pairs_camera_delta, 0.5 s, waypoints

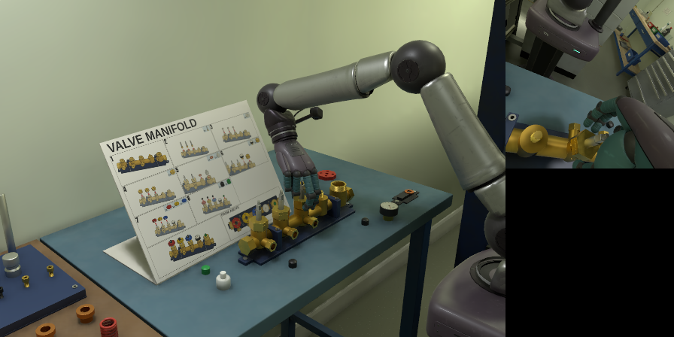R 112 70 1250, 1 92 38, 43 34 -84, 46, tips 15 16 124, 24 78 125, 7 78 126, -10 40 66, -22 39 60. Base. Camera 632, -1 -92 -38

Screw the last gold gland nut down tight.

position x=+0 y=+0 z=+0 rotation rx=-0.2 ry=+0.4 rz=+0.4 grip=-17 thumb thumb_x=+0 thumb_y=+6 thumb_z=+0 index index_x=+0 index_y=-10 index_z=+0 middle middle_x=+0 middle_y=-11 middle_z=+0 ring ring_x=+0 ring_y=+0 ring_z=-1 little little_x=+0 little_y=+0 little_z=+0 | base forward=+0 left=+0 turn_left=+0.0
